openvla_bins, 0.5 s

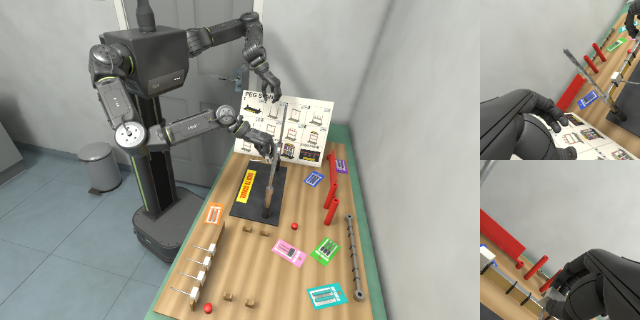R 97 -18 854, 32 81 48, 90 -11 -41, 9, tips 13 28 104, 20 50 105, 5 51 105, -9 35 47, -18 35 43. L 129 -259 1032, 1 81 59, -83 -32 45, 26, tips 12 -20 104, 20 -58 105, 5 -59 105, -9 -34 55, -18 -33 50. Base. Camera 706, 4 -80 -60

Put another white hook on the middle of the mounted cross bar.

138 133 146 125 131 117 0 128 128 128 128 128 128 128 128 128 128 128 128 128 128 128 128 128 128 128 128 128 81 128 128 128 128 128 128 128 128 128 128 128 128 128 128 128 128 128 128
